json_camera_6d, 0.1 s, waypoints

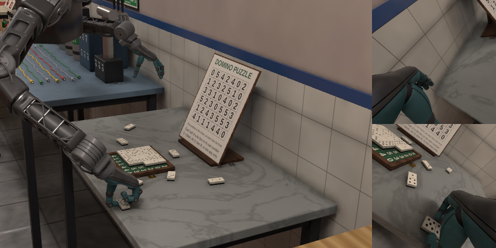R -182 241 1550, -3 94 33, 88 -13 45, 17, tips 17 24 107, 17 68 108, 7 43 74, -10 40 66. L -170 -217 2372, -2 94 34, -100 -4 5, 96, tips 15 12 123, 21 -106 124, 4 -106 125, -13 -107 122. Camera 755, 2 -94 -34
{"right": {"position": [-0.182, 0.241, 1.550], "rotation": [-0.469, -0.309, 0.827, 0.882, -0.132, 0.452], "gripper": 0.017, "thumb": [0.017, 0.024, 0.107], "index": [0.017, 0.068, 0.108], "middle": [0.007, 0.043, 0.074], "ring": [-0.010, 0.040, 0.066]}, "left": {"position": [-0.170, -0.217, 2.372], "rotation": [-0.057, 0.336, -0.940, -0.998, -0.036, 0.048], "gripper": 0.096, "thumb": [0.015, 0.012, 0.123], "index": [0.021, -0.106, 0.124], "middle": [0.004, -0.106, 0.125], "ring": [-0.013, -0.107, 0.122]}}

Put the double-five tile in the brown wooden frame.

{"right": {"position": [-0.182, 0.240, 1.549], "rotation": [-0.468, -0.307, 0.829, 0.883, -0.146, 0.445], "gripper": 0.000, "thumb": [0.017, 0.036, 0.106], "index": [0.018, 0.058, 0.108], "middle": [0.007, 0.043, 0.074], "ring": [-0.010, 0.040, 0.065]}, "left": {"position": [-0.170, -0.217, 2.372], "rotation": [-0.054, 0.336, -0.940, -0.998, -0.035, 0.045], "gripper": 0.096, "thumb": [0.015, 0.012, 0.123], "index": [0.021, -0.106, 0.124], "middle": [0.004, -0.106, 0.125], "ring": [-0.013, -0.107, 0.122]}}
